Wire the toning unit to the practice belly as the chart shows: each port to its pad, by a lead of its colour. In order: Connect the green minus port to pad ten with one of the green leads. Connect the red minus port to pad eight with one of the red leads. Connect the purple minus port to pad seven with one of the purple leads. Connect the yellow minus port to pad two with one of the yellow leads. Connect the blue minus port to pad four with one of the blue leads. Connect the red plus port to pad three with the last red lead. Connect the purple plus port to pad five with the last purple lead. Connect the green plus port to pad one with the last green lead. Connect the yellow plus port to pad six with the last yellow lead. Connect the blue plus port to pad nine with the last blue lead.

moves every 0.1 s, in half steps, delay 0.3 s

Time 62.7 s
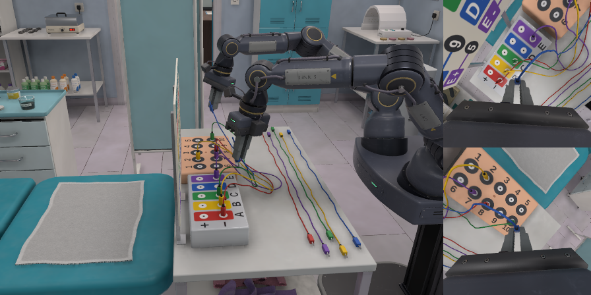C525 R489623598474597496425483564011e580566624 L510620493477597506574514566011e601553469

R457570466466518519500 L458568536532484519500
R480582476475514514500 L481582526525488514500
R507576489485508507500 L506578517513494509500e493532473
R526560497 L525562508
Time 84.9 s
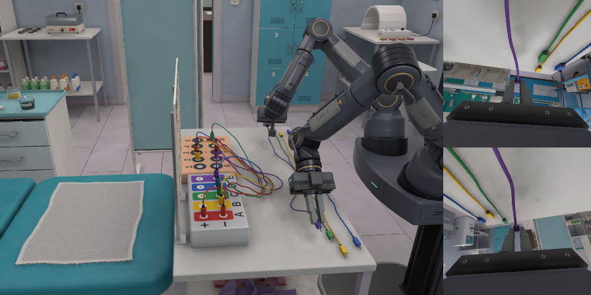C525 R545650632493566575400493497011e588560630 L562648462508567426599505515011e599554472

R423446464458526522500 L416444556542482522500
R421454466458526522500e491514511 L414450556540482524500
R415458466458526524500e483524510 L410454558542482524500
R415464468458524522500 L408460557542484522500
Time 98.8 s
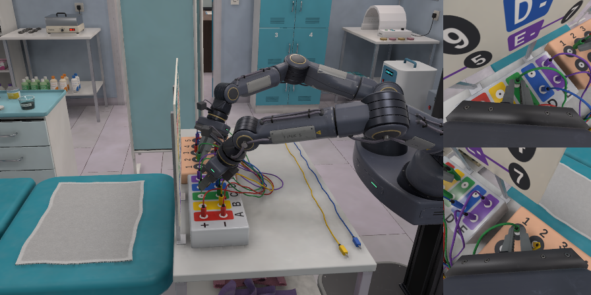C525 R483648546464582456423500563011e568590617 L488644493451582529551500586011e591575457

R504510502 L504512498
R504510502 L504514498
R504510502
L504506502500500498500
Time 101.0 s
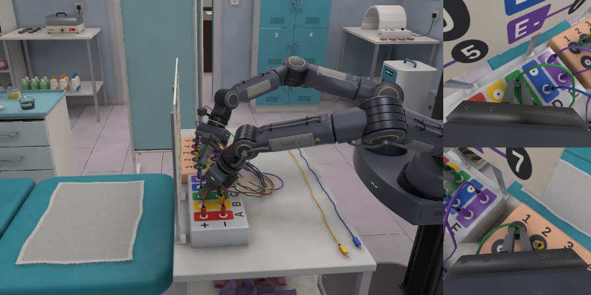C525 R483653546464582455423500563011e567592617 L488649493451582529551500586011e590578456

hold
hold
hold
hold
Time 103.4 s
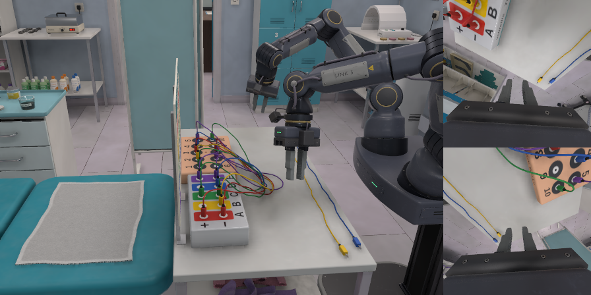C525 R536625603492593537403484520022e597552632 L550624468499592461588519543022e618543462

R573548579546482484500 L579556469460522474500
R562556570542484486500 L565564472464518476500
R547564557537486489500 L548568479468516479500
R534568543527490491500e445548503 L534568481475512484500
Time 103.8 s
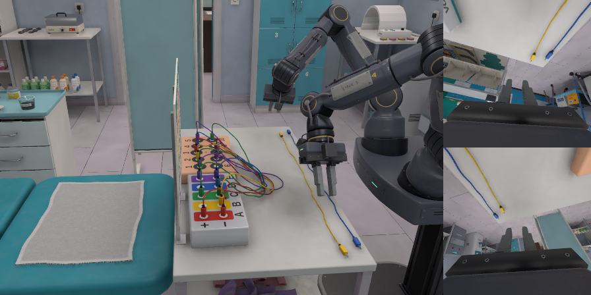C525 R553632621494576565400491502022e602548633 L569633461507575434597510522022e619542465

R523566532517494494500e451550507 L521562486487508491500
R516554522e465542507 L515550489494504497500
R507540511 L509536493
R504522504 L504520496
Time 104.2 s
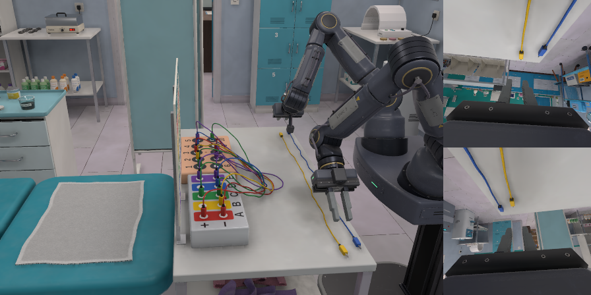C525 R562646633493559581400500491022e595554633 L578647456508559419599500511022e606549468

R502510502500500500500
hold
hold
hold
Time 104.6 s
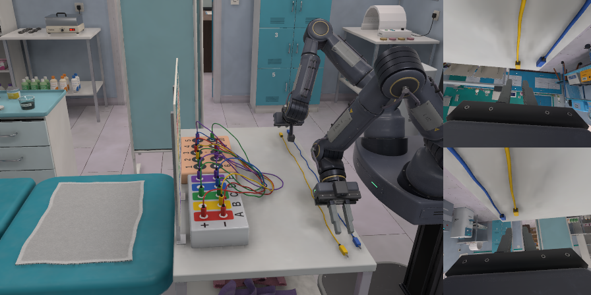C525 R563654635492557581400500491022e589561634 L580654455508557418600500510022e600554468

R501516506 L503516490500494500500
R501532514 L504534482500490500500e477532488
R499538514 L501540486500490500500e473538487
R501536508 L501538492500490500500
R502530502 L502530496
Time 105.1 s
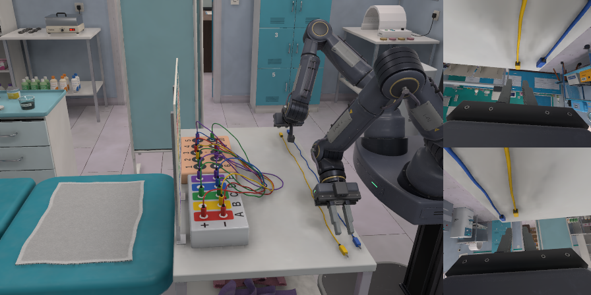C525 R563655636492557582400500490022e588562634 L580655454509557419599500511022e599556468

R502520500 L504520498
L502508500
hold
R502498500
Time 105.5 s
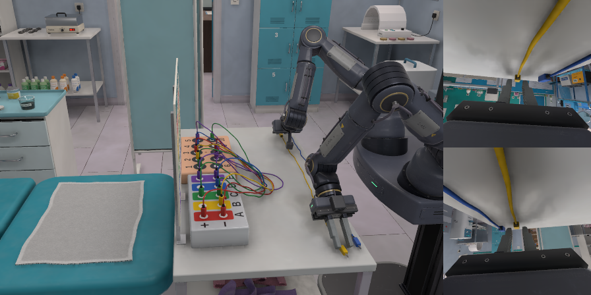C525 R562663638492557582400500491022e585568635 L580663452515557419598500518022e594563466

R502498500500500500478 L502498500500500500478
hold
hold
hold
hold
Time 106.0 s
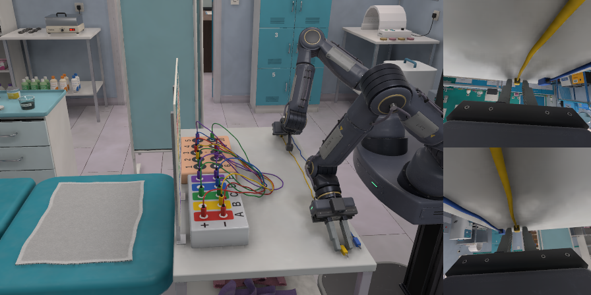C525 R563664638492557582400500491022e584569635 L580665452515557419598500518022e593563466

hold
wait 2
R499476488 L497476508
R497450474498500502500 L490452519502500502500
R488430457489504505500e533452493 L475432526509494507500
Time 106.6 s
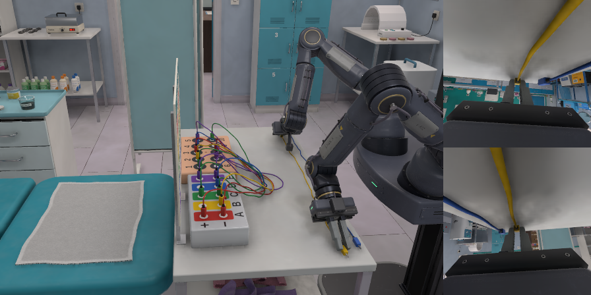C525 R563664638492557582400500491011e584569635 L580665452515557419598500518011e593563466

R475422443479510506500e542448498 L461422526519488514500
R460422432467514509500e544450500 L443420527528484521500
R449428423459516512500e540460502 L431424526534480525500
R440436418454518514500e526476500 L419430524538478528500
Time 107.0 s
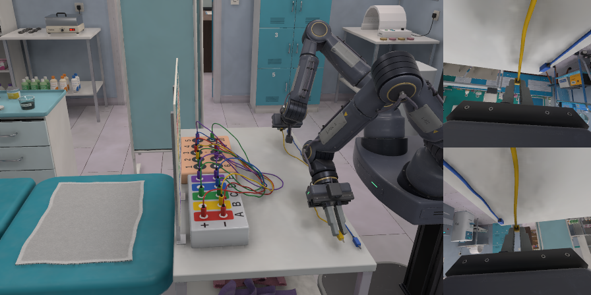C525 R560653631493562578400497493011e588562633 L576653456515562423598503521011e598557467

R434440413452518516500e512488499 L411434524539478530500
R432450415454518516500 L408442521537480530500
R428456415454518514500 L404448521537480532500
R426460413454518514500 L402454521537478532500
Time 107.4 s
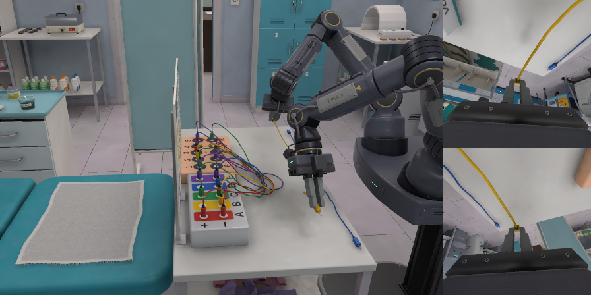C525 R548638614495582556401489508011e596553633 L560637462511582444592513538011e610548464

R426464413454518516500 L400458519537478530500
R424470410454518516500e467530493 L398464520537478530500
R422474410454518516500 L393468522539478530500
R422482410454518516500 L391476524539478530500
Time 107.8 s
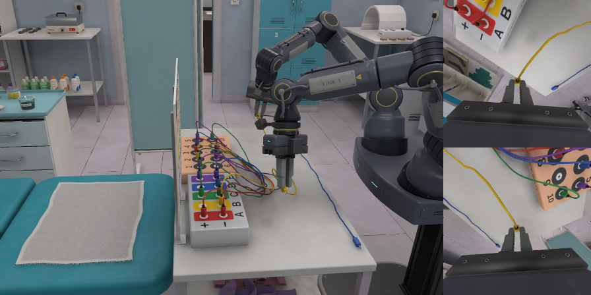C525 R532629595491596527405484526011e594554632 L538627467498595470580519556011e612548461

R422486408454518516500 L391484526537478532500e459548490
R420496408452518516500 L393496528537478532500
R420506408452518516500 L393508526539478530500
R422526410454520516500 L395528526539478530500
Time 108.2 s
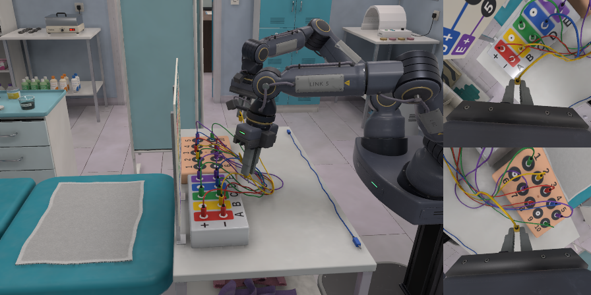C525 R515624575482598495411486544011e587560629 L515620472480598496566516574011e605555460

R430544417458518514500e459568488 L409548525535478530500
R448568435467514511500 L436572522526484523500
R470588455477508508500 L464588517517490516500
R500584476489504505500 L497580512509496509500
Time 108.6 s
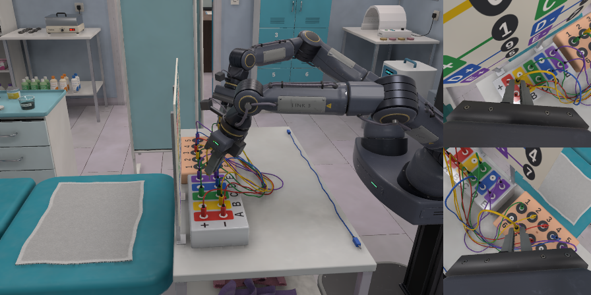C525 R498627556470589466419495559011e578570625 L492624477459589518550505587011e595567458

R523566492 L521560508
R530540503 L531536507500500500500
R526524504 L528522505
R518512502 L516510502
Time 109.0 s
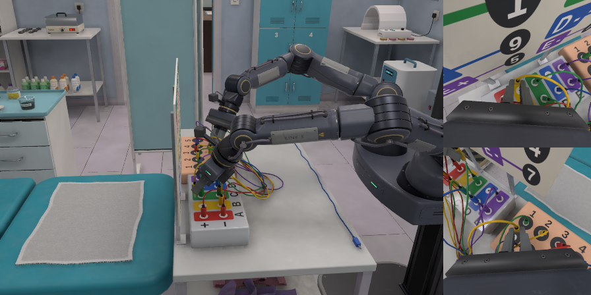C525 R493643547464582456423500564011e573582624 L485640480448582525543500590011e592576454

R508504501
hold
hold
hold
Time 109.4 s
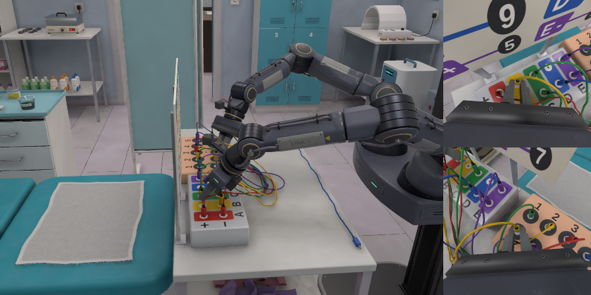C525 R497648547463582456423500564011e573582626 L489644480448582525543500590011e594575452

hold
R504504500 L504504502
R504508500 L504508504
R504512502 L504510502
R504512502 L504510500
R504512502 L504510498
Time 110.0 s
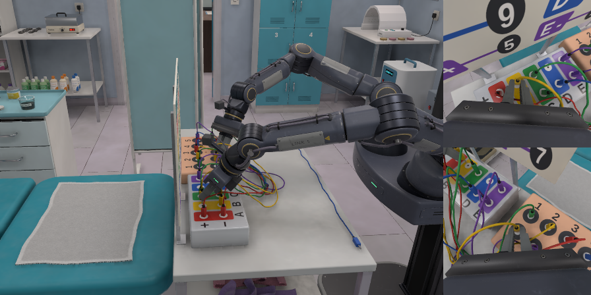C525 R497648547464582456423500564011e573582626 L489645481449582525543500590011e594575452

R504512502 L504512500
L504510502
L504508502
hold
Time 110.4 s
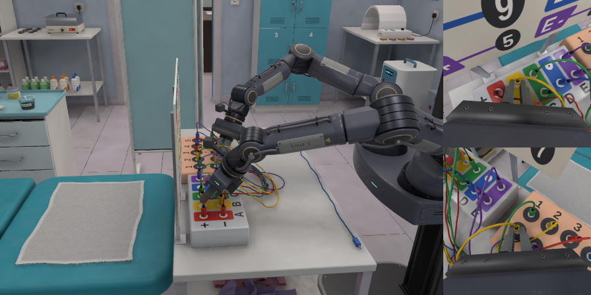C525 R497650547463582456423500564011e573583627 L490647481448582525543500590011e594576452

hold
hold
R504512500 L504512502
R504522500 L504522502
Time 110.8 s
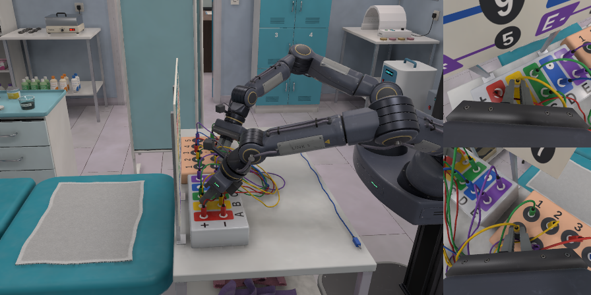C525 R497651547463582456423500564011e573583627 L490648481448582525543500590011e594576452

R504528500e492526501 L504528500
R504532502e492526501 L504532500
R504530502e494516497 L504532500
hold
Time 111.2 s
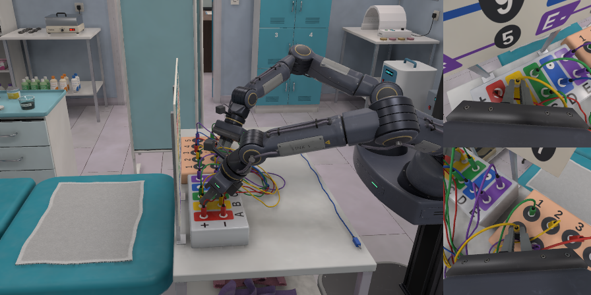C525 R497652547462581455423499564011e573583627 L490648481447581525543501590011e594577451

hold
R504512500 L504512502
R502500500 L502502502
R502496500 L502498502
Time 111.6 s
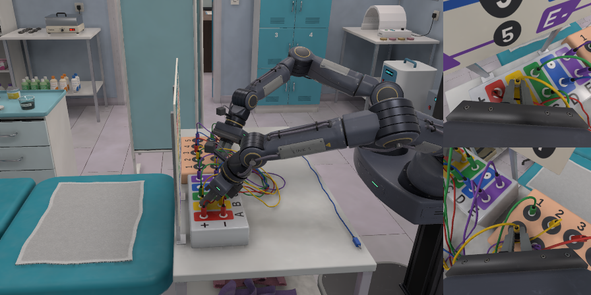C525 R497653547462580455423499564011e573585627 L490649481447581525543501590011e593578451

R502494500 L502496502
hold
hold
hold
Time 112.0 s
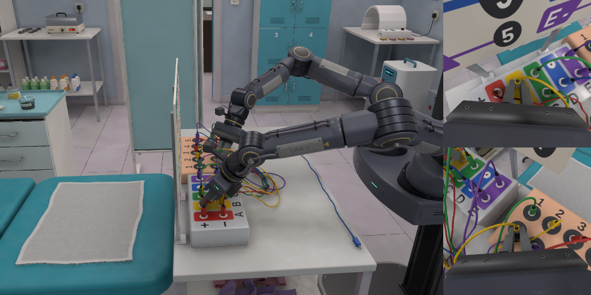C525 R497653547463582456423500564011e573585627 L489649481448582525543500590011e593577452

L502494502e498508496
hold
L502494504
hold
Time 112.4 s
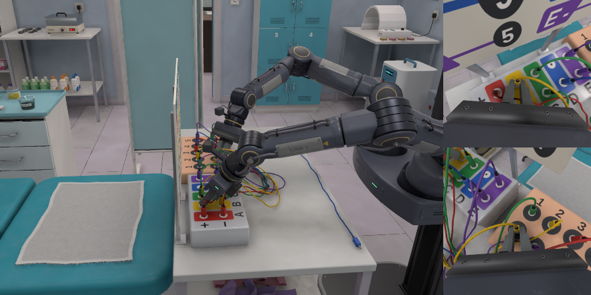C525 R497653547464582456423500564011e573585627 L489649481449582525543500590011e593577452

hold
R502498500500500500500 L502498500500500500500
hold
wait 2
R502498500500500500500
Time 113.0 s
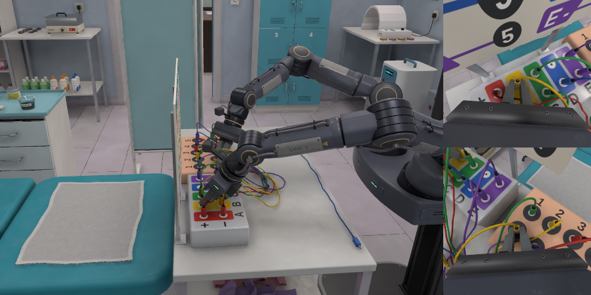C525 R497653547464583457423500564011e572584626 L489649481449583524543500590011e593577451

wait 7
R502498500500500500511 L502498500500500500511
hold
hold
hold
hold
hold
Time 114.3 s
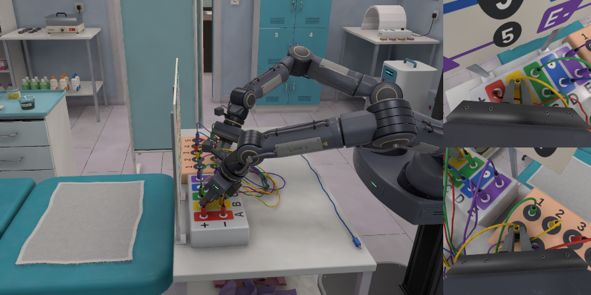C525 R497653547464583457423500564015e572584626 L489649481449583524543500590011e593578451

R504498502 L504496500
R511478513498500502500 L514478497502500502500
R522452524 L527456491
R534430539504498500500 L542436484494502497500
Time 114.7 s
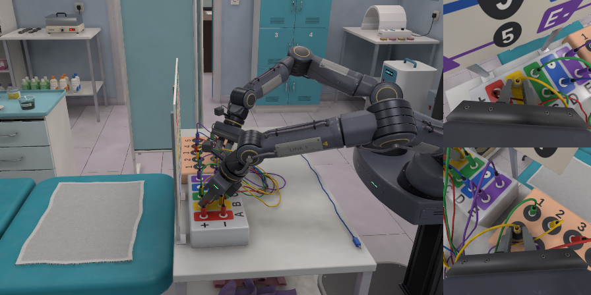C525 R497653547464583457423500564022e572584626 L489649481449583524543500590022e593578451

R543418552512494497500 L554424481489508491500
R554418565525488492500 L566422480477514484500
R563428576537484488500e539442510 L581428478468520477500
R570444585544482484500e540446504 L592442481462522472500
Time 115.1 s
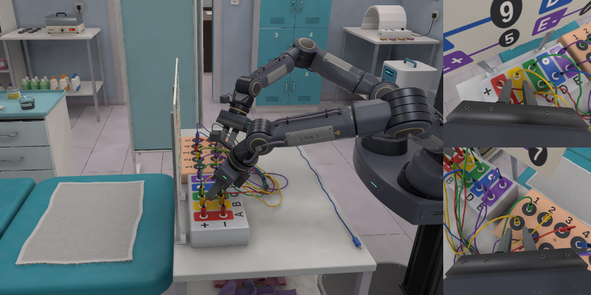C525 R502642554464583458422498563022e577578631 L496639478450584523544502590022e599571449

R574460587546482484500e540450504 L600460483460522472500
R579472594548482484500e544452504 L608472488460524472500
R581482596546482486500e544456506 L612482489461524470500
R579490594544482486500e542464506 L609492490461524470500
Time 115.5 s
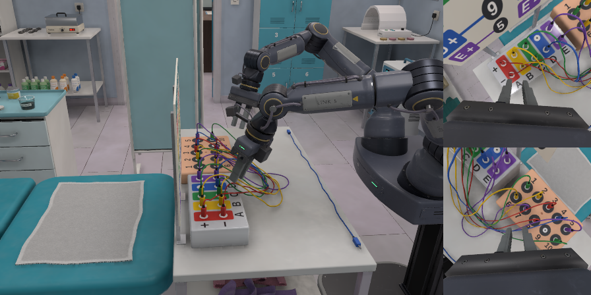C525 R516628570475595479415490552022e587564635 L513625474467594508558513580022e607557453

R577492594546482484500 L607496492460524472500
R579498598548482484500 L611502493460524472500
R579502596546482486500 L609506490461522470500
R577508594546482486500 L607514492461522470500
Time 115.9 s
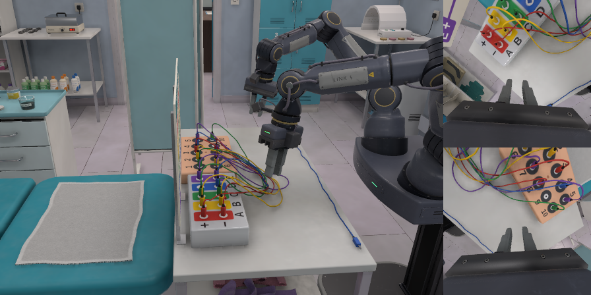C525 R533625591486599509408484536022e598554637 L537622471486598484574521563022e617547457

R575514594546484484500 L605520492460522472500e511488511
R576522592546484484500 L603528492460524472500
R574530591546482484500e516494506 L601536492460524472500
R570540589546482486500e499506508 L593548489460522472500
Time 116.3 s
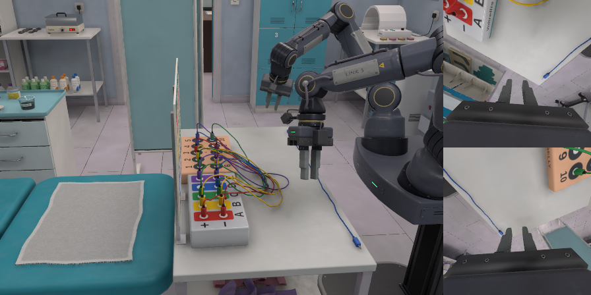C525 R549626611492591540403484517022e608546637 L560624469500590457588520543022e623540462

R562550582546482486500e479518510 L584558488462522472500
R552560569539484488500 L567564488466520475500
R541568558533486489500 L553570489472516477500
R526564541523492494500 L535566491481510486500
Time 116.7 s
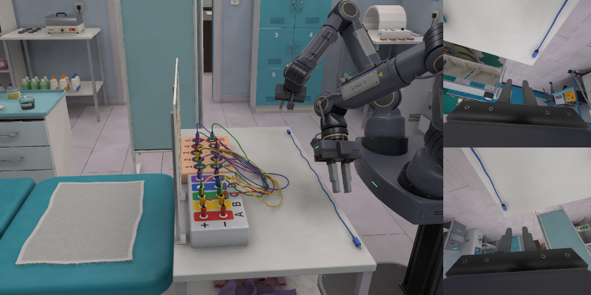C525 R564633631494574567400492500022e612545638 L580633467507573432597511522022e621540464

R517562528512496497500 L523560490491506493500
R511548515504498498500 L513544493
R507534507 L507530495
R504518502 L502516496500500500500
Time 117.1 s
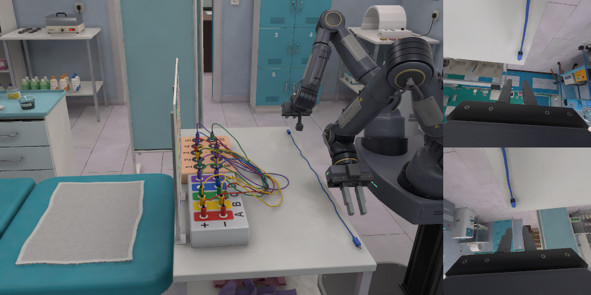C525 R571648642492558581400499491022e601553640 L590648465508558419599500510022e604550469

L502506498
hold
hold
hold
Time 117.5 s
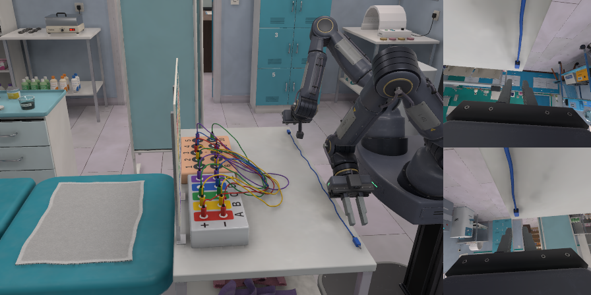C525 R572654644492557581400500490022e596559641 L591654464508557418600500510022e598555470

hold
hold
L500500498
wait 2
L502500498
hold
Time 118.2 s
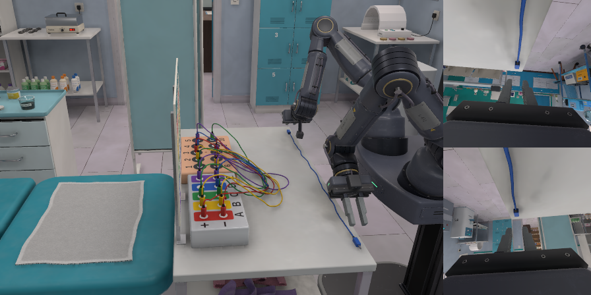C525 R572654644492558581400500490022e596559641 L591654464508557418600500510022e598555470

R502506504e495512508 L503508494
R499522510e489524513 L501524486
R499536512 L500536482500498500500
R499538508 L501538486e477534488
R501532506 L503534492
R502524502 L502526496
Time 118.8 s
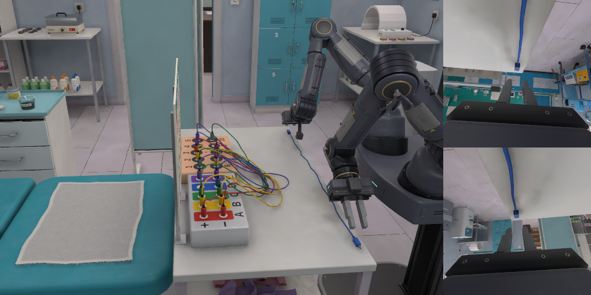C525 R572656645492558581400500490022e595562643 L591656462508557418600500510022e597557469

R502514500 L500514500
hold
L502500500
R502498498500500500478 L502500500500500500478
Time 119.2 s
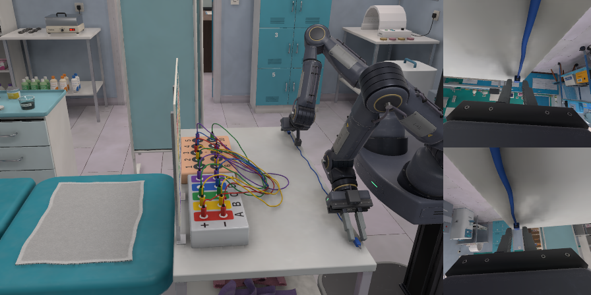C525 R572664646492558581400500490022e591568644 L591664460509557418599500511022e592563468

hold
hold
L502498498
hold
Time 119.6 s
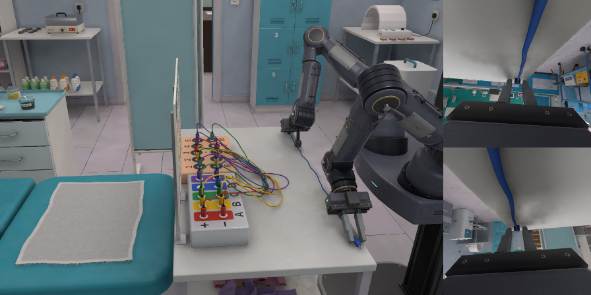C525 R572665646492558581400500490019e590568644 L591665460509557418599500511022e592564468

hold
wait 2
R499476490 L497474512
R494450479500502502500 L488446523504500502500
R485432466489506505500 L471426531511496507500
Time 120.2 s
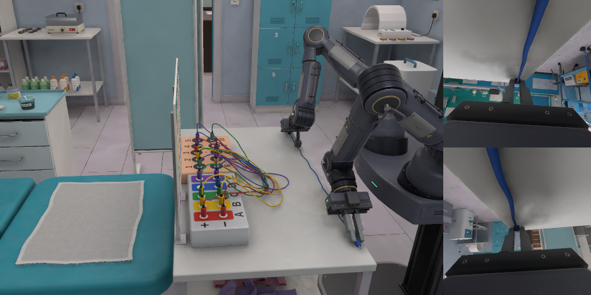C525 R572665646492558581400500490011e590568644 L591665460509557418599500511011e592564468

R472424457479512510500e553438493 L452420536519490512500
R452422451468518515500e562442498 L432418540529484517500
R439426448460522518500e558452498 L416424540536482522500
R429432445456524520500e544466498 L404430537542480524500
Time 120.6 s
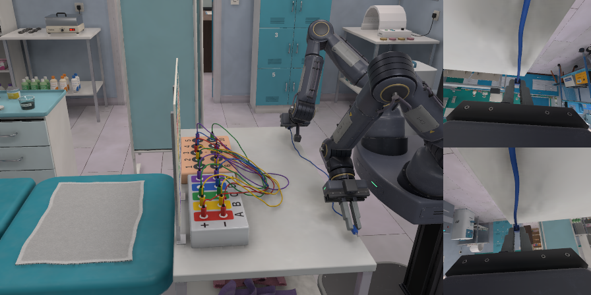C525 R570656642493560580400498492011e595561641 L587655464509560421599502512011e598555469

R423440446456524522500e524482500 L400438535542482524500
R415446446456526522500e508496503 L392444536542482526500
R415454446456524522500e494508503 L392452536540480524500
R411460445456524522500e483516506 L390456538540480524500
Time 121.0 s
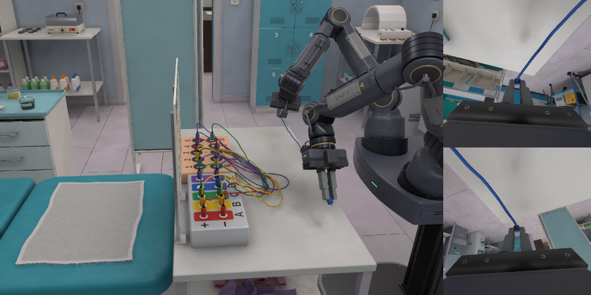C525 R558640631495579561401486510011e607550641 L570639473508580440596511526011e612546465

R411464445456524522500e473522505 L388460537542480526500
R409470443456524522500e467528505 L386466537542480526500
R409474443456524522500e464532503 L386472537542482526500
R407480441456524522500e460536502 L384480539540482526500
